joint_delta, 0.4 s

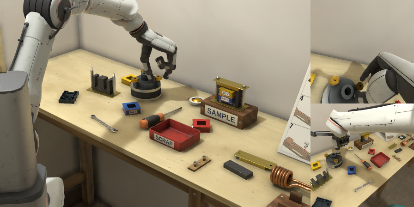R joints 30 29 82 -50 54 51, 643 -423 86, 2 0 -100, 26 -97 0, 18, tips 21 39 176, 22 95 178, 9 61 105, -14 57 94, -30 55 84. Torso joints 371. Base. Camera -1066 -263 799, 90 -8 -43, -8 -100 1

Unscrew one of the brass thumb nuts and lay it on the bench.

R497505492493516502497t500503500i500497500m500500500r500500500l500500500 B500500500
